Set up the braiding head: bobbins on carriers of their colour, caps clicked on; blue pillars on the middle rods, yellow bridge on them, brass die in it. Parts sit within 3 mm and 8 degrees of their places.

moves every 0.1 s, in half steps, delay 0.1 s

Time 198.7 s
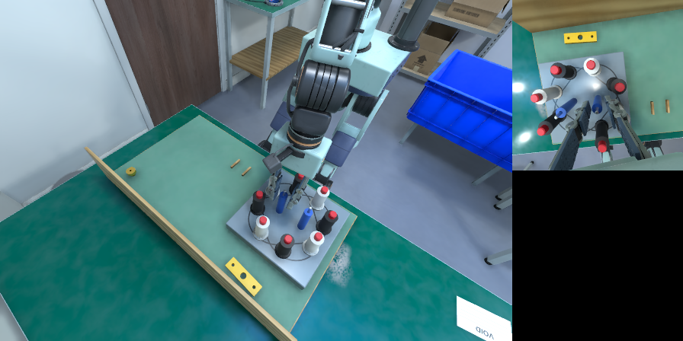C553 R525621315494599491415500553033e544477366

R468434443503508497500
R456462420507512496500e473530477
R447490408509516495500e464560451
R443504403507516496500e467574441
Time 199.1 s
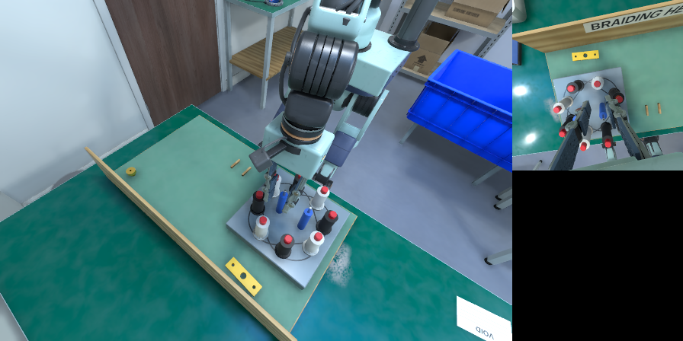C553 R517608301496600495419500559033e541481364

R444516405504516494500
R448534410504518494500
R457560424503514497500
R470584445500506500500
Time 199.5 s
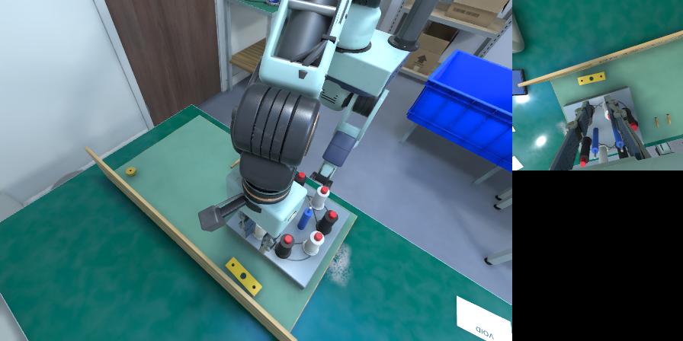C553 R506612284500600500426500568033e535497353

R481592469
R491584486
R496564495
R499542496
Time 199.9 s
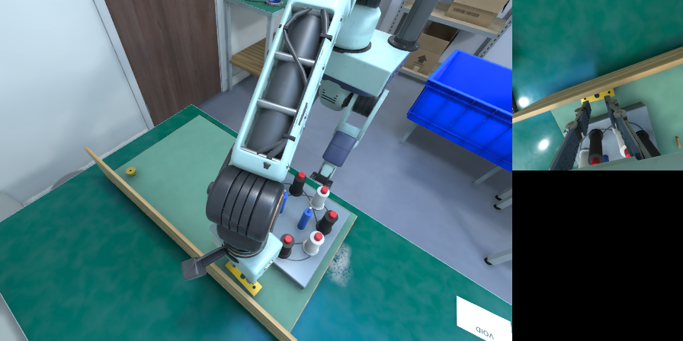C553 R502630276501600501428500570033e532517345

R499522498
R500508500
hold
hold
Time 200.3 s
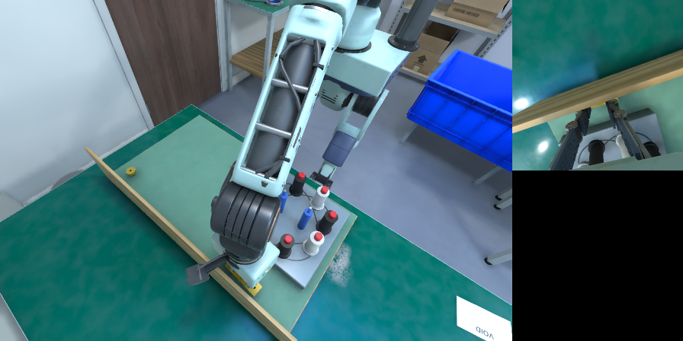C553 R502636276500600500428500570033e532520344

R500500500500500500540
R500500500500500500540
R500500500500500500540
R500500500500500500540
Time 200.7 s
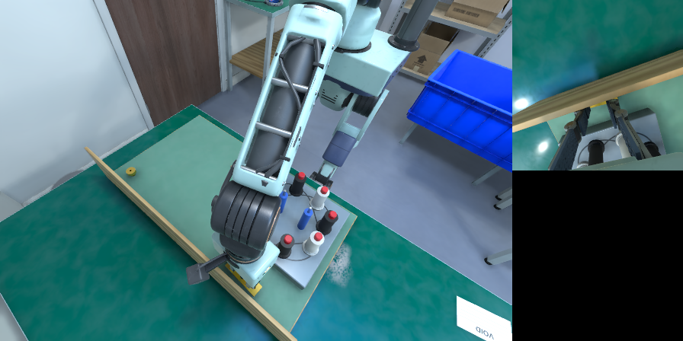C553 R502636276500600500428500570041e532520344

R500500500500500500540
R500500500500500500540
hold
hold
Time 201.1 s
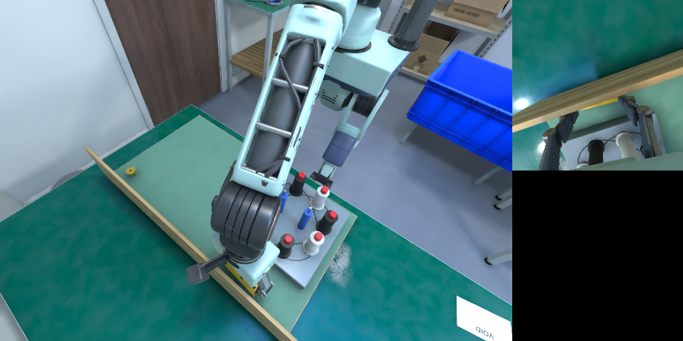C553 R502636276500600500428500570103e532520344

hold
R500510500
R500520500500502500500
R500526500
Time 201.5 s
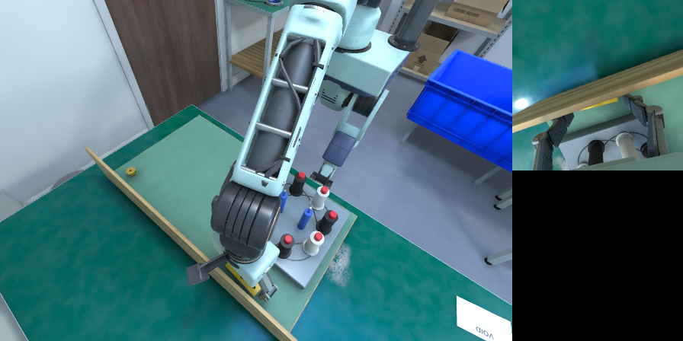C553 R502637276500600500428500570107e532521344

R500526500
R500520500
R500512500
R500506500
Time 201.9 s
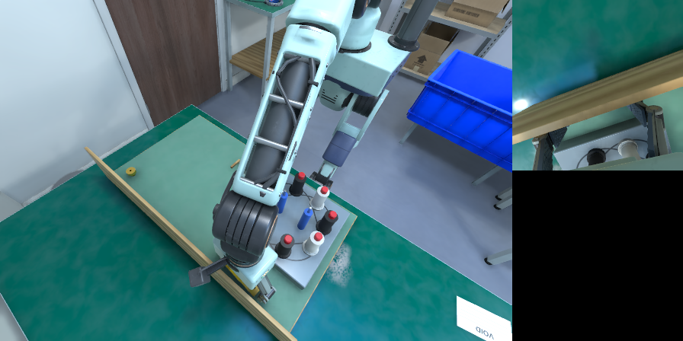C553 R502642276500600500429500570107e531525343

hold
hold
hold
R500500500500500500460
R500500500500500500460
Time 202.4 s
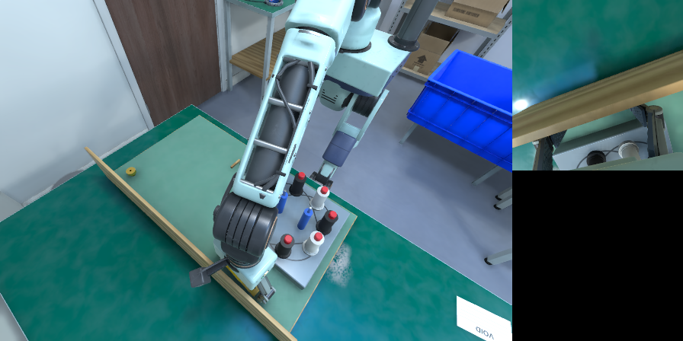C553 R502643276500600500429500570107e531525343

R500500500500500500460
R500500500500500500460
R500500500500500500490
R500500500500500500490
